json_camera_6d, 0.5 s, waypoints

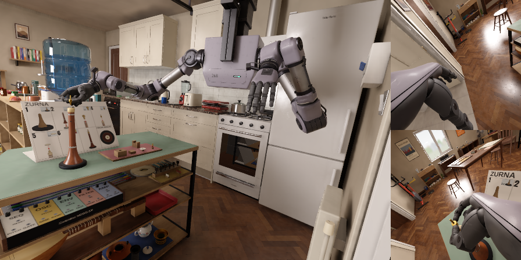R -539 -119 823, 14 70 -70, -99 13 -7, 1, tips 15 34 108, 22 56 110, 5 45 63, -12 43 56, -28 40 51. L 206 -77 655, -9 98 19, 46 -13 88, 96, tips 15 12 123, 26 -105 124, 5 -106 125, -16 -106 122, -40 -102 103. Base. Camera 377, 8 -98 -20
{"right": {"position": [-0.539, -0.119, 0.823], "rotation": [-0.044, -0.704, -0.709, -0.989, 0.129, -0.067], "gripper": 0.001, "thumb": [0.015, 0.034, 0.108], "index": [0.022, 0.056, 0.110], "middle": [0.005, 0.045, 0.063], "ring": [-0.012, 0.043, 0.056], "little": [-0.028, 0.040, 0.051]}, "left": {"position": [0.206, -0.077, 0.655], "rotation": [-0.885, -0.166, 0.434, 0.457, -0.134, 0.879], "gripper": 0.096, "thumb": [0.015, 0.012, 0.123], "index": [0.026, -0.105, 0.124], "middle": [0.005, -0.106, 0.125], "ring": [-0.016, -0.106, 0.122], "little": [-0.040, -0.102, 0.103]}, "base": [0.000, 0.000, 0.000]}

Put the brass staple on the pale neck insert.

{"right": {"position": [-0.539, -0.114, 0.824], "rotation": [-0.045, -0.707, -0.706, -0.989, 0.132, -0.069], "gripper": 0.000, "thumb": [0.016, 0.037, 0.107], "index": [0.022, 0.052, 0.107], "middle": [0.005, 0.045, 0.067], "ring": [-0.012, 0.042, 0.058], "little": [-0.028, 0.039, 0.052]}, "left": {"position": [0.205, -0.077, 0.655], "rotation": [-0.885, -0.166, 0.434, 0.457, -0.134, 0.879], "gripper": 0.096, "thumb": [0.015, 0.012, 0.123], "index": [0.026, -0.105, 0.124], "middle": [0.005, -0.106, 0.125], "ring": [-0.016, -0.106, 0.122], "little": [-0.040, -0.102, 0.103]}, "base": [0.000, 0.000, 0.000]}
